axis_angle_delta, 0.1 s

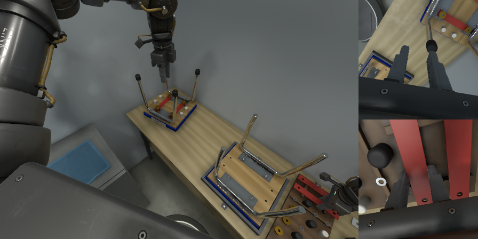R 445 -527 35, 0 0 -100, 88 -47 0, 29. L 601 249 410, 0 -1 -100, 100 -2 0, 29. Base. Camera 123 25 752, 61 21 -76, 32 -95 0

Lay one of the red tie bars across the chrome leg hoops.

right position: 0.0 0.0 0.9; rotation: -0.04 -0.99 -0.11 0.1; gripper: 0.0
left position: 0.0 0.0 0.0
base: 0.0 0.0 0.0
